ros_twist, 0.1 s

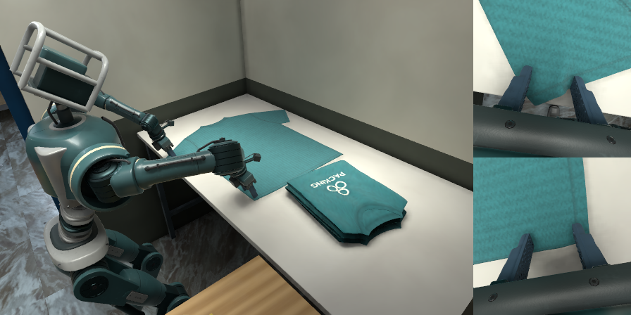R 532 -169 817, 35 1 -94, 0 -100 -1, 50. L 426 289 817, 34 -1 -94, -2 -100 0, 50. Base. Camera -66 -1036 1640, 45 71 -53, 81 -58 -9

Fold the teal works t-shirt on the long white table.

right_twist: {linear: {x: 0.002, y: 0.011, z: -0.001}, angular: {x: 0.01, y: -0.03, z: 0.00}}
right_gripper: {position: 0.048}
left_twist: {linear: {x: 0.000, y: 0.000, z: 0.000}, angular: {x: 0.03, y: 0.03, z: -0.01}}
left_gripper: {position: 0.047}
cmd_vel: {linear: {x: 0.000, y: 0.000}, angular: {z: 0.00}}
